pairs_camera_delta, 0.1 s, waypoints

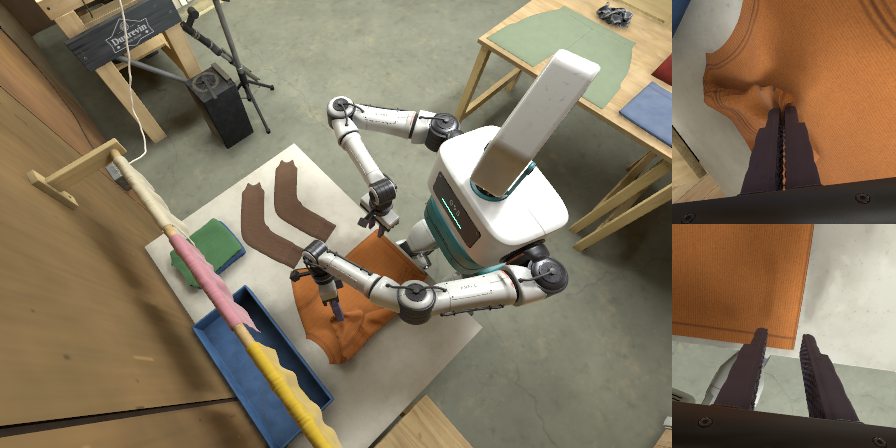R 140 19 1194, 4 42 91, -65 -68 34, 33. L 11 293 1093, 26 81 52, -13 -50 85, 4. Base. Camera 1152, -4 -42 -91

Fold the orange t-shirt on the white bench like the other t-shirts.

R: position x=-1 y=+0 z=+0 | L: position x=-2 y=+1 z=+6 rotation rx=-0.6 ry=-0.1 rz=+0.2 grip=-4 | base forward=+0 left=+0 turn_left=+0.0
